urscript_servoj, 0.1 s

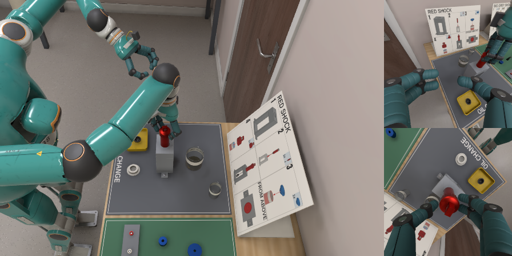R joints 101 27 -68 64 -87 98 103, 522 -3 204, -1 0 -100, -72 69 0, 36, tips 0 -27 145, 12 27 147, -12 26 147. L joints 71 92 -51 137 -118 49 -35, 467 199 274, 74 -35 -58, -43 -90 0, 31, tips 0 25 130, 12 -23 130, -12 -23 131. Torso joints 486. Base. Camera 543 -592 972, 7 62 -78, 100 -2 7
servoj([1.7585, 0.4668, -1.1822, 1.1244, -1.5148, 1.7126, 1.7975]) # right
rq_move(182) # right
set_thumb([0.000, -0.027, 0.145]) # right
set_index([0.012, 0.027, 0.147]) # right
set_middle([-0.012, 0.026, 0.147]) # right
servoj([1.2364, 1.6110, -0.8954, 2.3973, -2.0675, 0.8530, -0.6149]) # left
rq_move(193) # left
set_thumb([0.000, 0.025, 0.130]) # left
set_index([0.012, -0.023, 0.130]) # left
set_middle([-0.012, -0.023, 0.131]) # left
set_torso([0.486])
set_base([0.000, 0.000, 0.0000])

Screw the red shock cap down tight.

servoj([1.7593, 0.4594, -1.1801, 1.1137, -1.5205, 1.7161, 1.2703]) # right
rq_move(181) # right
set_middle([-0.012, 0.027, 0.147]) # right
set_middle([-0.012, -0.024, 0.131]) # left
set_base([0.000, 0.000, 0.0001])
